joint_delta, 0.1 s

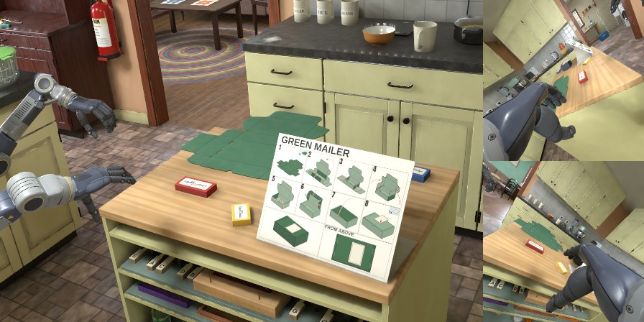R joints 102 54 -84 121 89 -51 -29, 435 -251 180, 41 29 -87, 71 49 50, 96, tips 15 -12 123, 21 106 124, 4 106 125, -13 107 122, -28 104 102. L joints 95 25 -58 114 76 -85 -45, 418 288 132, 34 -25 -91, -74 52 -42, 52, tips 15 -13 124, 21 -80 126, 4 -80 125, -12 -81 122, -27 -83 110. Torso joints 600. Base. Camera 521 -1526 885, 17 87 -46, 97 -24 -9

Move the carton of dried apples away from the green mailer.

R500500500499500500499500 L499500500500500501501501t500500500i500500500m500499500r500500500l500500500 B505544467
